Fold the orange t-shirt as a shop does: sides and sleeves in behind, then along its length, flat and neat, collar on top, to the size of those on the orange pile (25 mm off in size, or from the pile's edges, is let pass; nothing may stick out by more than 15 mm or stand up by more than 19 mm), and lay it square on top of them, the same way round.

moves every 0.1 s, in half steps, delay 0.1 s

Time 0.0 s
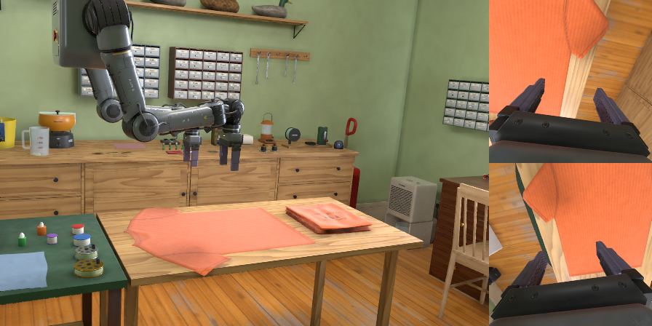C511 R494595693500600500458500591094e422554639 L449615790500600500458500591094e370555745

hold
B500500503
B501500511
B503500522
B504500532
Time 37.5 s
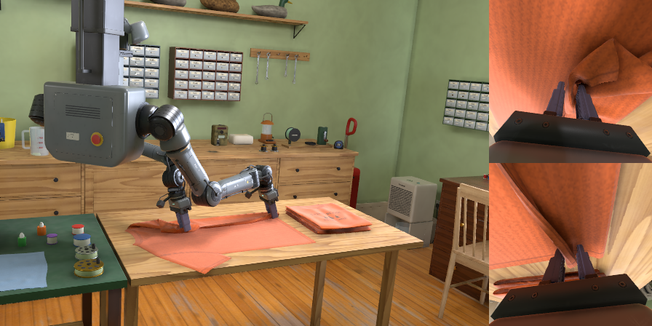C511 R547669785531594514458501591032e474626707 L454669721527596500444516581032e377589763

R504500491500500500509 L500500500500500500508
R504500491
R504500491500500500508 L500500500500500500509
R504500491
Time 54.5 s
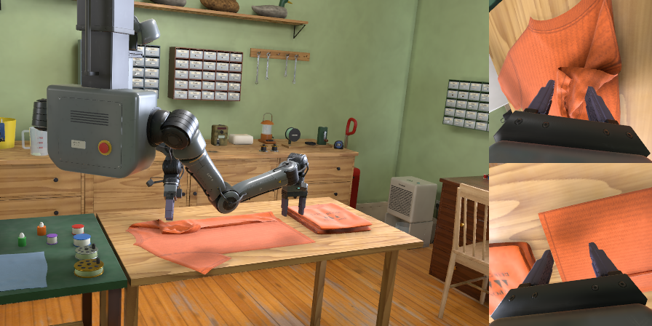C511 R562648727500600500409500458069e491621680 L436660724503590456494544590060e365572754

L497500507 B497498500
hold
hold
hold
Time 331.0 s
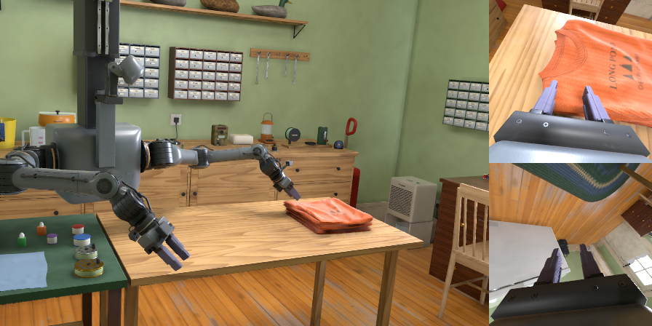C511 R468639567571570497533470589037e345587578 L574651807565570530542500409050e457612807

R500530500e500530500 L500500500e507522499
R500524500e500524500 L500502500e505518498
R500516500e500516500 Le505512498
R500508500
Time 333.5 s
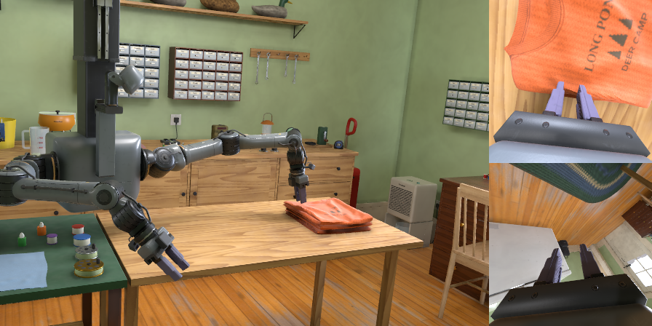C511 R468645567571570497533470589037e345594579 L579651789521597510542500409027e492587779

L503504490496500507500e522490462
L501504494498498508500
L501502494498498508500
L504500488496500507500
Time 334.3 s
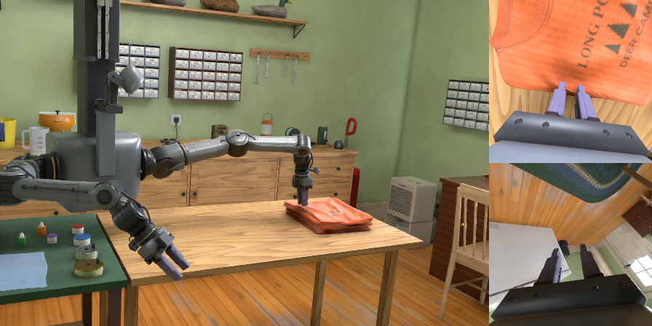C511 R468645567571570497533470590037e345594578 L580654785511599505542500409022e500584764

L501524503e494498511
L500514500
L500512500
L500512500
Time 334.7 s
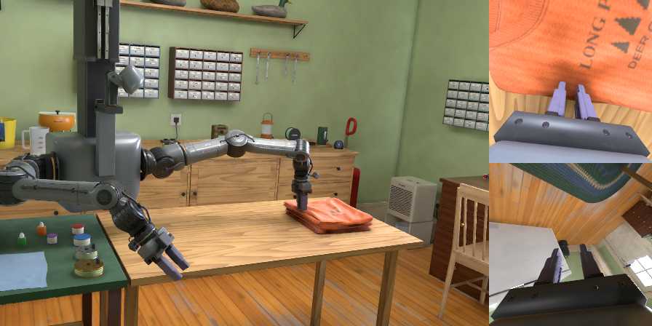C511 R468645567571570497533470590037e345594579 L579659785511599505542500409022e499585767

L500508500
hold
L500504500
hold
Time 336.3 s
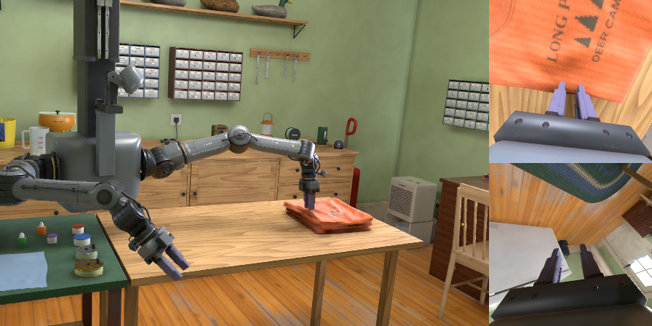C511 R468645567571570497533470590037e345594579 L586654772511599505542500409022e502578755

L500528500
L501522498
L502516501
L499512502
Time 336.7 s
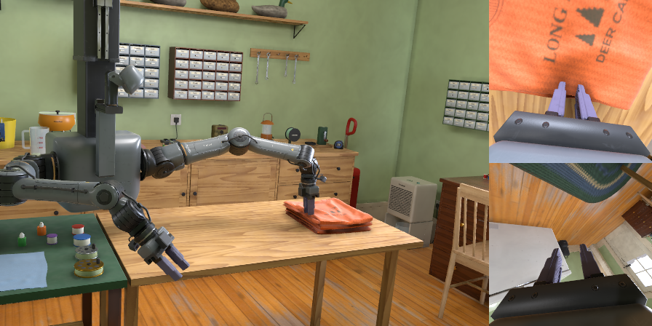C511 R468645567571570497533470590037e345594579 L586660772511599505542500409022e502581757

L500512500
hold
L498504499
L498488499
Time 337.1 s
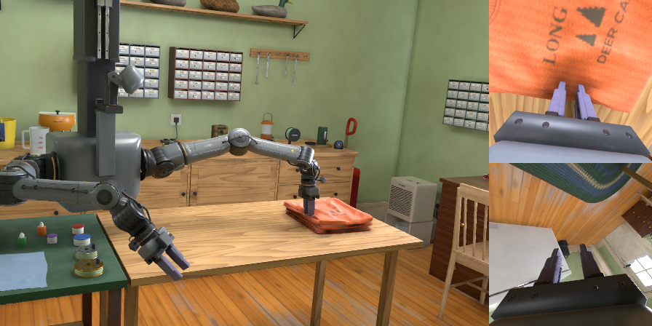C511 R469645567571570497533470589037e345594579 L586661772511599505542500409022e502581757

L498472499
L500460500
L504460497
L510476480
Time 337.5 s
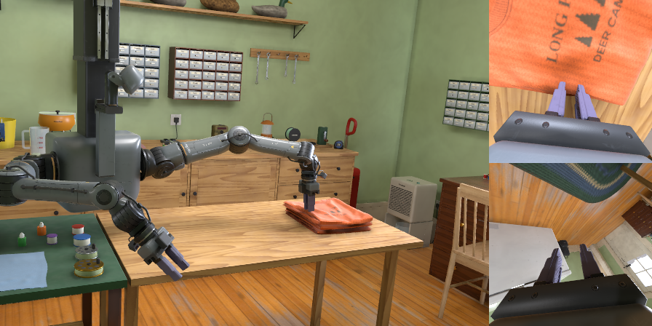C511 R468645567571570497533470589037e345594578 L586654772511599505542500409022e502579756

L519492460
L521500450
L520502452
L512514472
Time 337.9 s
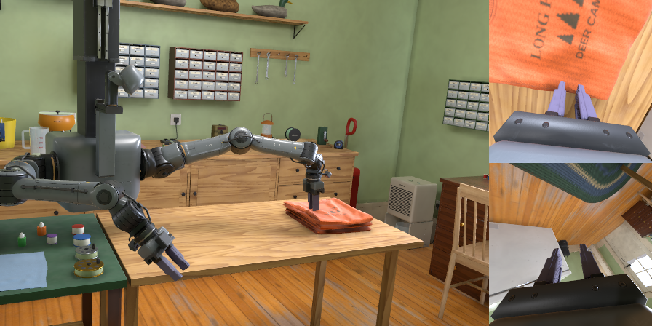C511 R468645567571570497533470589037e345594579 L590652764511599505542500409022e504579749

L504526493
L499530502
L499528502
L501522498
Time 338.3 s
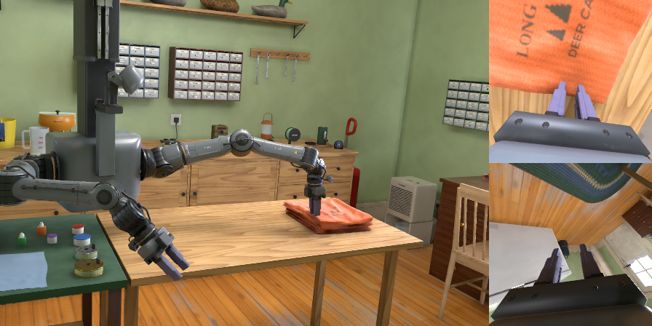C511 R468645567571570497533470589037e345594579 L591657762511599505542500409022e505581747

L501516498
L500512500
L499512502
hold
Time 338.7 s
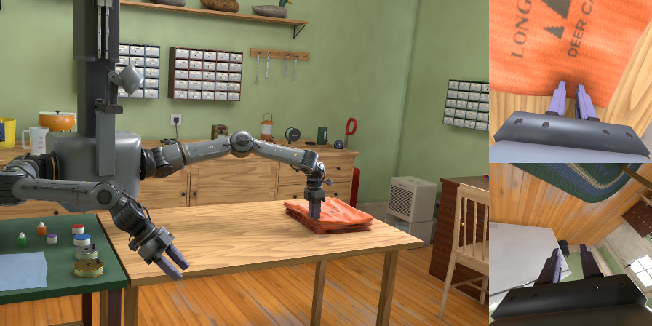C511 R468645567571570497533470589037e345594579 L591661761511599505542500409022e505582748

L500502500
L500482500
L500458500
L500442500
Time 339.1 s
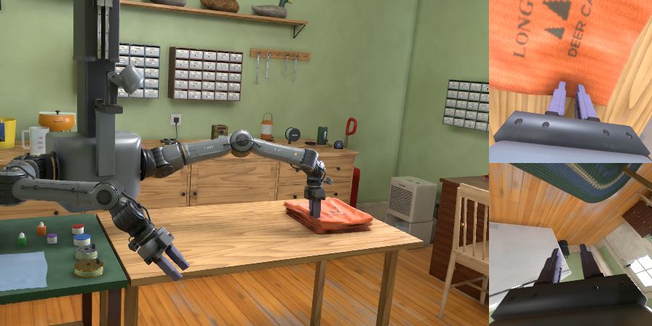C511 R468645567571570497533470589037e345594579 L591658761511599505542500409022e505582747

L502442501e500488482
L500466500e502498488
Le501500494
hold
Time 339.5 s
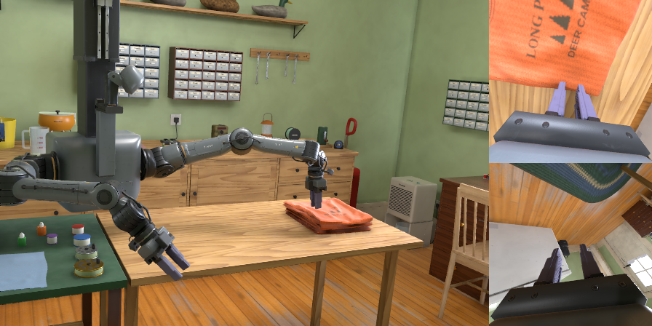C511 R468645567571570497533470590037e345594579 L591648761511599505542500409022e505579745

hold
R500500500500500500504 L487494502500500500506
R500500500500500500510 L474488507500500500513
L465486511
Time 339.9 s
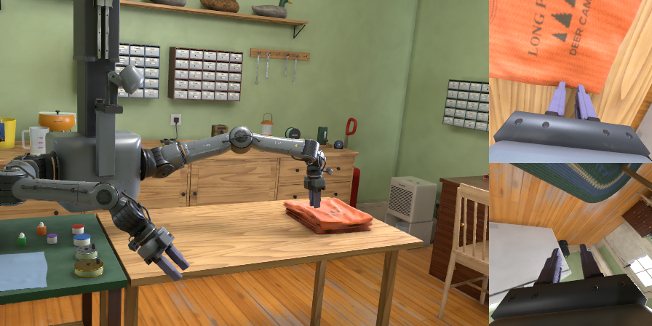C511 R468645567571570497533470590037e345594578 L589647762511599505542500409022e504577746

R500502500500500500516 L460488515500500500522
L457490518e465472567
R500500500500500500508 L454490523501500498510e462470568
L452488527e456468563
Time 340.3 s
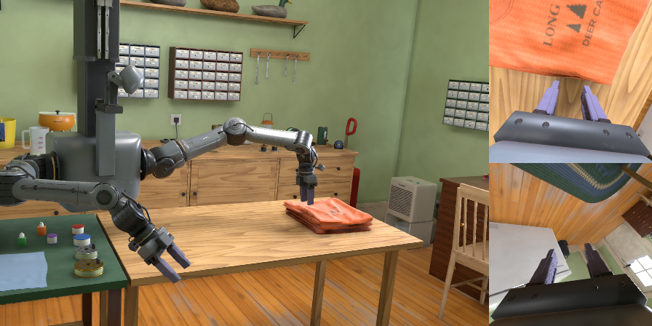C511 R468645567571570497533470590060e345594578 L580645765512599505542500409051e498571759

R500500500500500500508 L451488529501500498510e453466555
L449490532e452472554
R500498500500500500509 L448490536500500500511
L446488539
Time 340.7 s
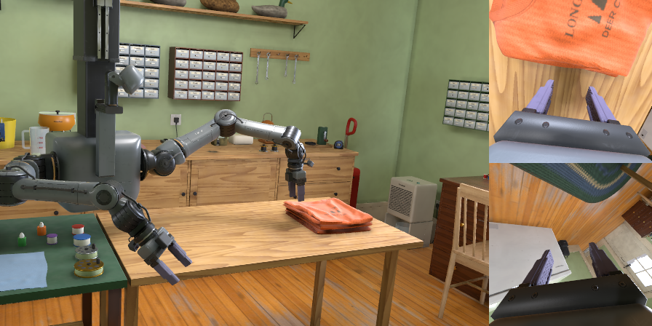C511 R468645567571570497533470590076e345595578 L569643772513599506542500409070e487564773

R500500500500500500509 L446488539501500498511
L445490541
R500500500500500500507 L444490543501500498509
L444490543
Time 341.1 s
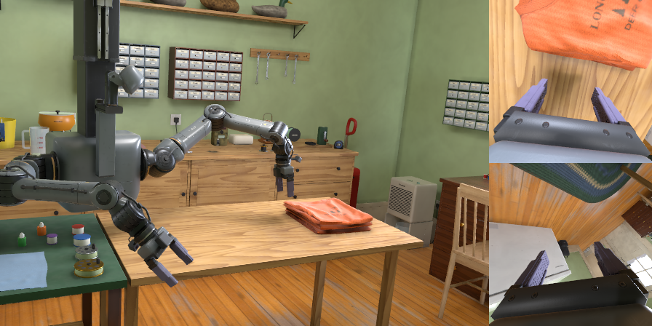C511 R468645567571570497533470590093e345594578 L557640781515599507542500409092e475560784

L444492543
L446492544500500500500
L448490543501500498500
L450490544
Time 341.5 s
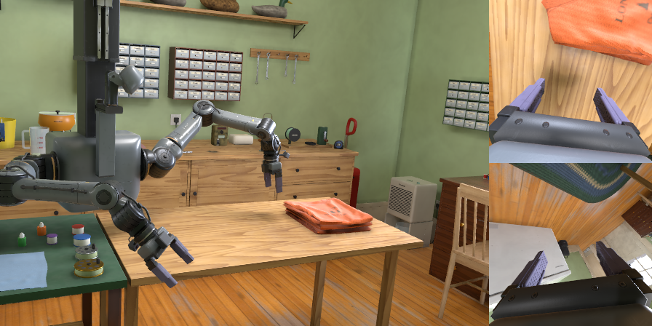C511 R468645567571570497533470590094e345594578 L544638791516598507542500409094e461557792

L451492542
L455492540501500498500
L457494539
L459494535
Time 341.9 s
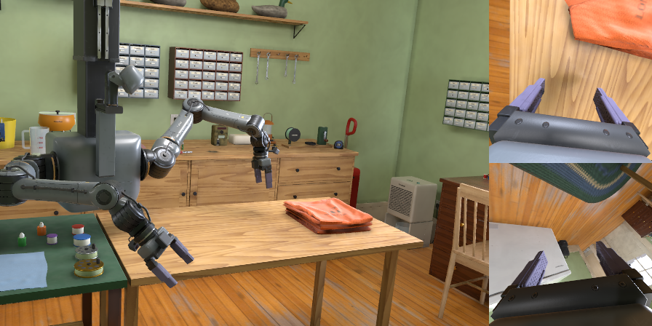C511 R468645567571570497533470590094e345594578 L534637800517598508542500409094e449555796

L463494532
L469496529e468518522
L474496525503500499500e474538532
L485498512e484528521
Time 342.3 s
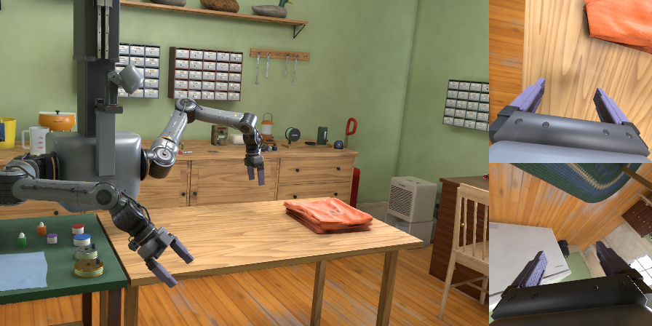C511 R468645567571570497533470590094e345594578 L526636807518598508542500409094e441556800

L495500504500500500500
hold
hold
hold
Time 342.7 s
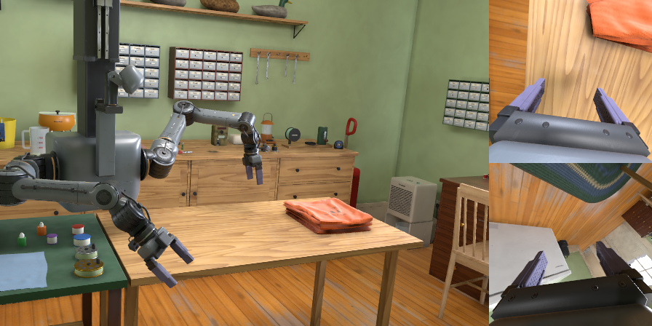C511 R468645567571570497533470590094e345594578 L525635808518598508542500409094e438560802

hold
hold
hold
hold
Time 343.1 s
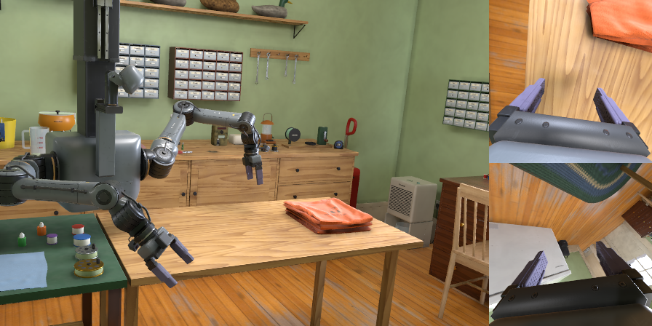C511 R468645567571570497533470590094e345594578 L525635808518598508542500409094e438560802

hold
hold
hold
hold
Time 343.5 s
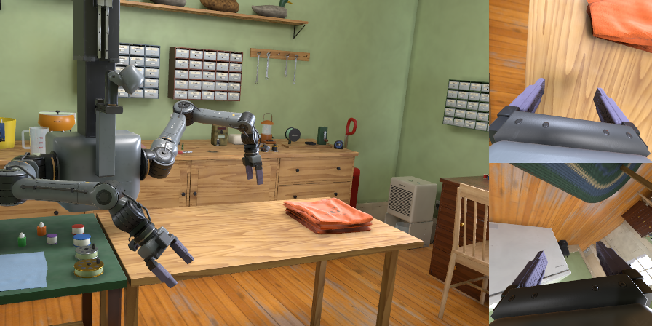C511 R468645567571570497533470590094e345594578 L525635808518598508542500409094e438560802

done
